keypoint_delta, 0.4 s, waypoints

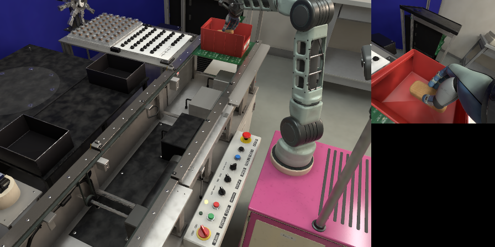R 211 676 1535, -36 93 1, 36 13 92, 22, tips 15 21 104, 17 53 105, 3 57 105, -10 56 102, -24 53 92. Camera 1687, 0 66 75, 100 -1 0

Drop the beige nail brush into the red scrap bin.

R500557501506501513495497486t499519494i500491497m501495498r500498499l501499500
